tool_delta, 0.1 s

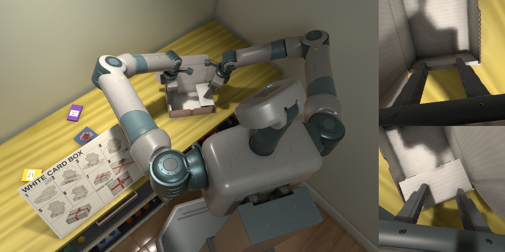R 203 1278 941, -24 97 7, 33 1 94, 59. L 10 1285 901, 0 100 0, 20 0 -98, 58. Base. Camera 1367, 7 86 50, 100 -8 0

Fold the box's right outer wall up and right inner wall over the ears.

R502496513482491492499 L499501517500500500500
